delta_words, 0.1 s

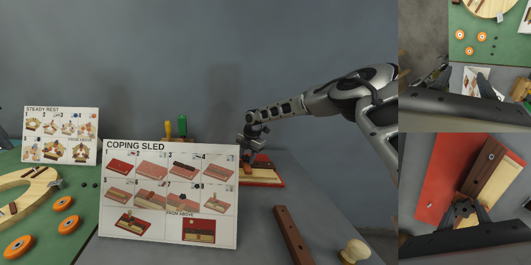R 220 407 485, 0 100 0, 61 0 -79, 43. L -427 160 205, 0 100 0, 22 0 98, 58. Base. Head -17 29. Camera 484, 0 48 88, 100 0 0

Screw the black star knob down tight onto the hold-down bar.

R up 1 cw 9 close 10 L right 0 B500500500 E501500
